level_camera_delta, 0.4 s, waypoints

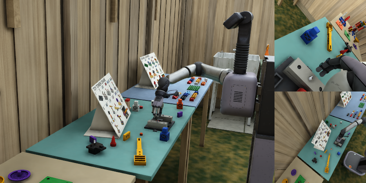R 142 581 1719, 0 100 3, -41 2 -91, 46, tips 12 10 104, 20 69 105, 5 69 106, -8 33 55. Base. Camera 651, 1 25 97, 100 -4 0

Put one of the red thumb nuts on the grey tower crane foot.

R500500508497580501499t500500500i500500500m500500500r500500500 B500500500
